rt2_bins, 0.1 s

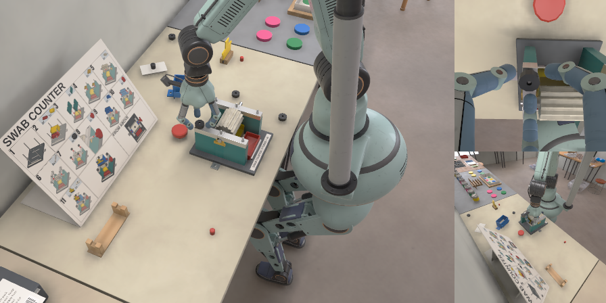R 291 173 126, 0 0 -100, -48 -88 0, 40, tips 0 -27 146, 24 14 147, -24 14 146. Base. Camera -91 933 1013, 23 -60 -77, -92 -38 2

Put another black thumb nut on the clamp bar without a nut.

0 133 119 134 128 128 143 184 128 128 128 128 128 128 128 128 128 128 128 128
